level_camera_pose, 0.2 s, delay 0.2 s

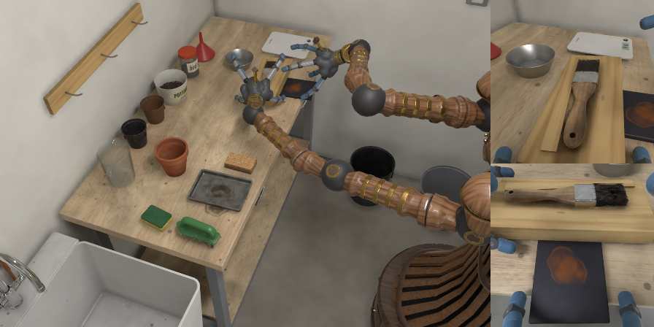R 158 1361 1751, -81 53 25, 56 60 57, 195, tips 0 -110 179, 109 0 179, 0 110 179, -110 0 179. L -12 1331 1698, 9 14 99, 70 -71 4, 195, tips 0 137 159, 138 0 162, 0 -138 162, -138 0 162. Camera 1455, -4 74 67, 100 5 0
R539840688419553525556560557195t500500500i500500500m500500500r500500500 L497833675509514599570429504195t500500500i500500500m500500500r500500500

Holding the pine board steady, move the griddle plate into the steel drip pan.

R539845687419553525556560557189t500507502i490500503m500490503r511500503
